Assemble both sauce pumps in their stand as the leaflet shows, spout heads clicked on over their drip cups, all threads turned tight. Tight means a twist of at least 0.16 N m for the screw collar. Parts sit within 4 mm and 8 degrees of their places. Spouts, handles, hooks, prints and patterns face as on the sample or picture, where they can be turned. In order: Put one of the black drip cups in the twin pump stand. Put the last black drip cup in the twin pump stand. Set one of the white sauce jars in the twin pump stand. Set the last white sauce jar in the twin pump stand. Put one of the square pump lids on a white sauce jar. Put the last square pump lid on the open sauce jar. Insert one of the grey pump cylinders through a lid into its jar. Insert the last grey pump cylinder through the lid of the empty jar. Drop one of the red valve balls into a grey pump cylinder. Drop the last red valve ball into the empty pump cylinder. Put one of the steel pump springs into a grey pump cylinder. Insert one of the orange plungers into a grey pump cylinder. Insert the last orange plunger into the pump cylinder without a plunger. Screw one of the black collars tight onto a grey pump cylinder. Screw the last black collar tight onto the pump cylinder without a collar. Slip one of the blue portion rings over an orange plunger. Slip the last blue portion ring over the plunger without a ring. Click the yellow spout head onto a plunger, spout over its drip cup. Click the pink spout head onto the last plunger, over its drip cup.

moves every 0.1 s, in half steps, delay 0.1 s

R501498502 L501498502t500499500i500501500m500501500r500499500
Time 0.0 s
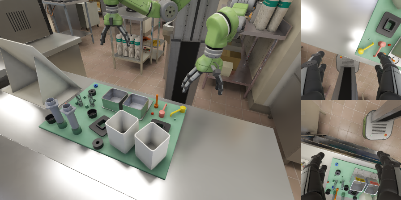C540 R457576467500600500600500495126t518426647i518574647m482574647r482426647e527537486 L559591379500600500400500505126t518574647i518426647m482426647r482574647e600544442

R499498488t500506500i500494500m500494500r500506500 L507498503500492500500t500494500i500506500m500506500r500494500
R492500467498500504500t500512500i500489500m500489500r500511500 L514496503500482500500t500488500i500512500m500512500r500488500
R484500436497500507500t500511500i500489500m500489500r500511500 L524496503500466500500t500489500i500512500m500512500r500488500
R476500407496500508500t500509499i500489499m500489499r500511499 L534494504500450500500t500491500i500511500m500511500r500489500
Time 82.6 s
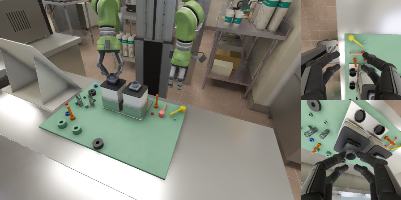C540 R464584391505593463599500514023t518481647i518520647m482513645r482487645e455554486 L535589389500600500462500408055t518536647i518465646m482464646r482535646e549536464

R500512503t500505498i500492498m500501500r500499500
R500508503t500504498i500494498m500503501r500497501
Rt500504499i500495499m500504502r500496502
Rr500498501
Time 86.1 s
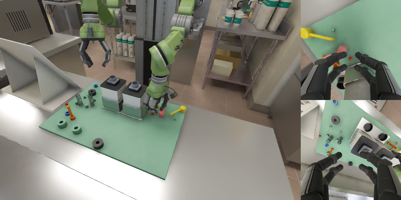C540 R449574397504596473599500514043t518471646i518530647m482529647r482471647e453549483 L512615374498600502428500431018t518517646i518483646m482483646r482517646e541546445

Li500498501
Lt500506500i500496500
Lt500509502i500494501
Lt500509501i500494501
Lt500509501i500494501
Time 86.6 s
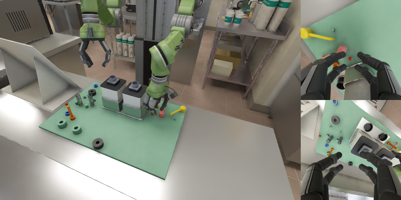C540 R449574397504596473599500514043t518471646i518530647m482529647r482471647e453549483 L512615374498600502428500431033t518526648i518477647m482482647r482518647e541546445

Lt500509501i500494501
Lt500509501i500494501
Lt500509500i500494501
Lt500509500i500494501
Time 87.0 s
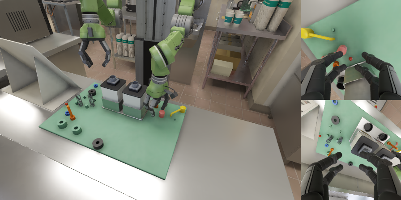C540 R449574397504596473599500514043t518471646i518530647m482529647r482471647e453549483 L512615374498600502428500431050t518537649i518471648m482482647r482518647e541546445

Lt500509500i500494501
Lt500508500i500494501
Lt500507500i500494500
Lt500505500i500494500
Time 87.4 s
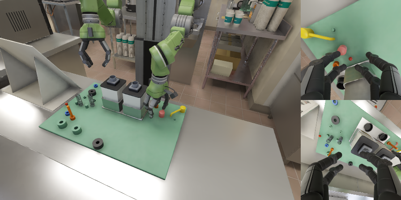C540 R449574397504596473599500514043t518471646i518530647m482529647r482471647e453549483 L512615374498600502428500431067t518547649i518464649m482482647r482518647e541546445

Lt500504500i500494500
Lt500503498i500498499
Lt500505500i500494500
Lt500501501i500494500
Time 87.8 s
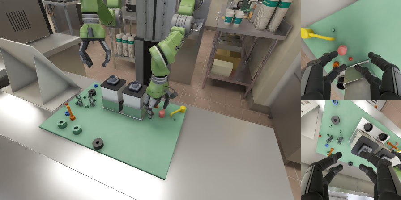C540 R449574397504596473599500514043t518471646i518530647m482529647r482471647e453549483 L512615374498600502428500431077t518552648i518459649m482482647r482518647e541546445

Lt500499501i500494500
Lt500501501i500494500
Li500494499
Li500494499
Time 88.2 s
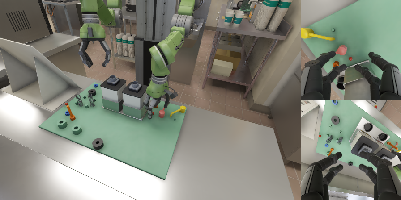C540 R449574397504596473599500514043t518471646i518530647m482529647r482471647e453549483 L512615374498600502428500431086t518554649i518451649m482482647r482518647e541546445

Lt500503500i500494499
Lt500503500i500495500
Lt500503500
Lt500503500i500497500
Lt500503500i500497500
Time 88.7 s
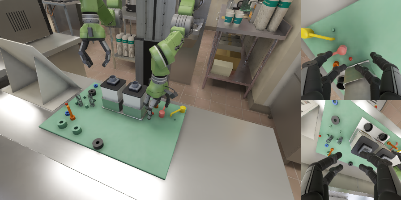C540 R449574397504596473599500514043t518471646i518530647m482529647r482471647e453549483 L512615374498600502428500431099t518559649i518444648m482482647r482518647e541546445

Lt500503500i500497500
L500500503t500503500
L501504501t500503500i500497500
L501510501500502500500t500503500
L501512501t500503500i500497500
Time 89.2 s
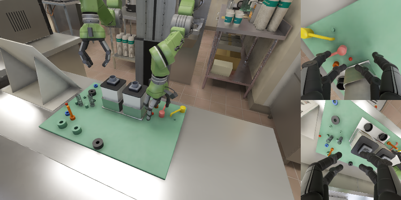C540 R449574397504596473599500514043t518471646i518530647m482529647r482471647e453549483 L512616374498600502428500431106t518563649i518441648m482482647r482518647e541547445

L501514501t500504499
L501516501t500504499i500497500
L500518503t500504499
L500520503i500497500
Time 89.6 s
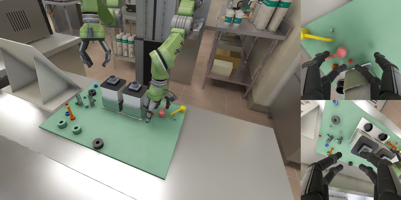C540 R449574397504596473599500514043t518471646i518530647m482529647r482471647e453549483 L512620374498600502428500431114t518568648i518438648m482482647r482518647e541548444

L500520503t500502500
L500518500t500502500i500497500
L501516501t500503499
Lt500504499i500497500
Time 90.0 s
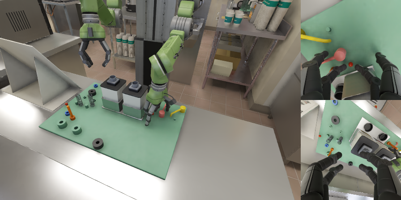C540 R449574397504596473599500514043t518471646i518530647m482529647r482471647e453549483 L512624374498600502427500431120t518570648i518434648m482482647r482518647e541549444

L500502503i500497499
Lt500503499i500497499
Lt500503499i500497499
Lt500503499
L501500501499500499500
L500502503t500503499i500499500
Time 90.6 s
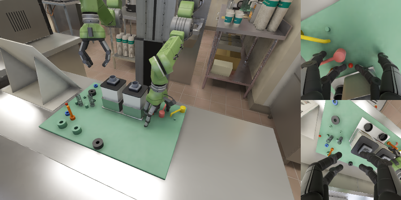C540 R449574397504596473599500514043t518471646i518530647m482529647r482471647e453549483 L512625374498600502427500431126t518576646i518430647m482482647r482518647e541549444

L500504503499500499500t500503499i500499500
Lt500503499i500499500
L500502500i500498500
hold
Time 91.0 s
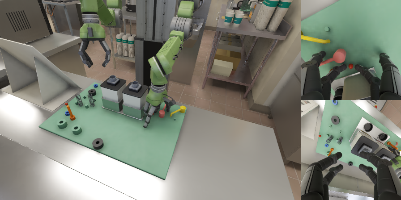C540 R449574397504596473599500514043t518471646i518530647m482529647r482471647e453549483 L512625374499600501427500431126t518580645i518429647m482482647r482518647e541549444

Li500498500
L500500503
hold
hold
Lm500503501r500498501
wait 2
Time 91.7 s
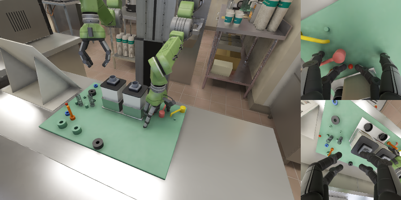C540 R449574397504596473599500514043t518471646i518530647m482529647r482471647e453549483 L512625374499600501427500431126t518580645i518426647m482482647r482518647e541549444

Lr500497501
Lr500497500
Lr500497500
Lr500495499
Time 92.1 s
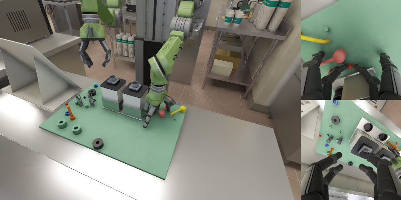C540 R449574397504596473599500514043t518471646i518530647m482529647r482471647e453549483 L512625374499600501427500431126t518580645i518426647m482484648r482516648e541549444

hold
hold
Lm500503500r500497500
hold
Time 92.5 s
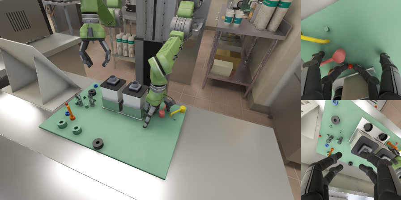C540 R449574397504596473599500514043t518471646i518530647m482529647r482471647e453549483 L512625374499600501427500431126t518580645i518426647m482485647r482513647e541549444

hold
Lm500502500r500497500
Lr500496499
Lr500495499
Lr500495498
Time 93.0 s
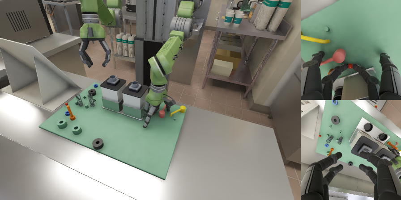C540 R449574397504596473599500514043t518471646i518530647m482529647r482471647e453549483 L512625374499600501427500431126t518580645i518426647m482485648r482513648e541549444

hold
Lm500501500r500496499
hold
Lr500496499
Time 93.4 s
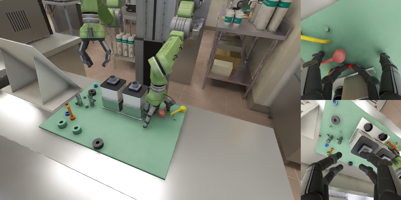C540 R449574397504596473599500514043t518471646i518530647m482529647r482471647e453549483 L512625374499600501427500431126t518580645i518426647m482485648r482512648e541549444

hold
hold
L501496501
L503490503
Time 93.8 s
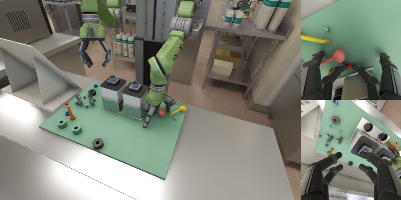C540 R449574397504596473599500514043t518471646i518530647m482529647r482471647e453549483 L512625374499600501427500431126t518580645i518426647m482484648r482511648e541549444

L501476501
L500464503
L503454500
L506450500
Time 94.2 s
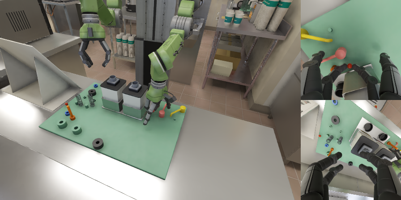C540 R449574397504596473599500514043t518471646i518530647m482529647r482471647e453549483 L512619374499600501428500431126t518580645i518426647m482484649r482511648e541548445

L508452497
L510462498
L507478498
hold
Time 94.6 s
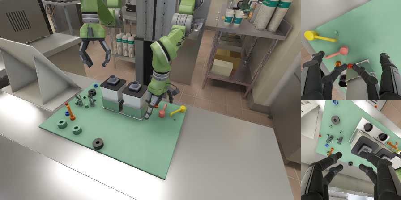C540 R449574397504596473599500514043t518471646i518530647m482529647r482471647e453549483 L514611374499600501427499431126t518580645i518426647m482484649r482511648e542545445

hold
L501484501
L500464503
L500438503
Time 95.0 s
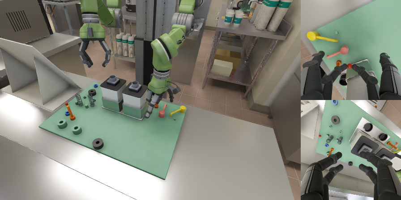C540 R449574397504596473599500514043t518471646i518530647m482529647r482471647e453549483 L514607373499600501428500431126t518580645i518426647m482484649r482511648e542544445

L496420504500498500500
L482412507500496500500
L465414511501494499500
L445424517501490499500
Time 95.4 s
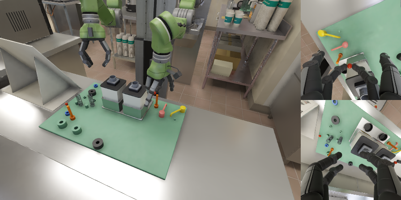C540 R449574397504596473599500514043t518471646i518530647m482529647r482471647e453549483 L510590375499600500429500429126t518580645i518426647m482484649r482511648e541538445

L431436523500486500500
L427454524500484500500
L434472523501486501500
L454494517501490501500
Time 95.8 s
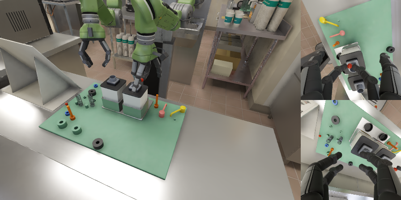C540 R449574397504596473599500514043t518471646i518530647m482529647r482471647e453549483 L496580379499600500437500422126t518580645i518426647m482484649r482511648e536535443

L473512510
L490516504
L499512501
L501508501
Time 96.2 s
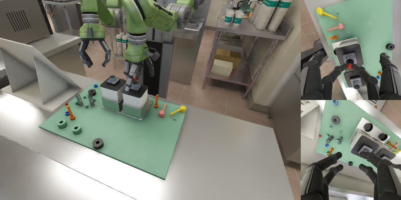C540 R449574397504596473599500514043t518471646i518530647m482529647r482471647e453549483 L492582380499600501439500421126t518580645i518426647m482484649r482511648e534536443

L501508501
hold
hold
hold
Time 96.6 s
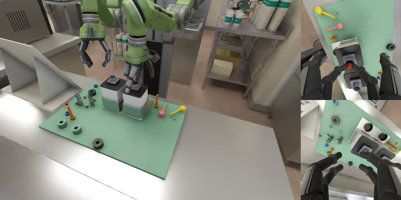C540 R449574397504596473599500514043t518471646i518530647m482529647r482471647e453549483 L492583380499600501439500421126t518580645i518426647m482484649r482511648e534537443

hold
hold
L503500503
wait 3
Lt500501499i500498499m500498500r500503500
Lt500493503i500506502
Lt500490504m500498499
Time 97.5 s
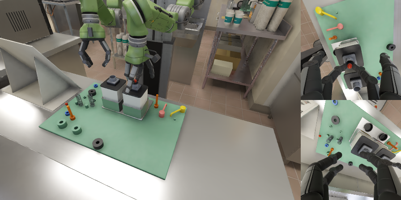C540 R449574397504596473599500514043t518471646i518530647m482529647r482471647e453549483 L492584380499600501439500421126t518580645i518426647m482483649r482512648e534537443

Lt500490504m500497499r500503499
Lt500489504i500506502
Lt500490503i500506502r500503499
Lt500492502i500506501m500498499
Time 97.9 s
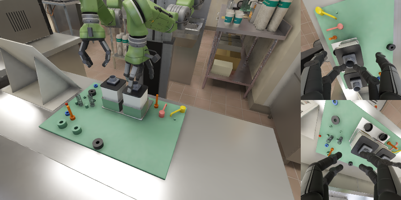C540 R449574397504596473599500514043t518471646i518530647m482529647r482471647e453549483 L492584380499600501439500421118t518567650i518433649m482480648r482515647e534537443

Lt500494501i500506501m500498499r500502499
Lt500495501i500506502r500502500
Lt500495501i500506502m500497500r500503500
Lt500495500i500506501m500497500r500503500
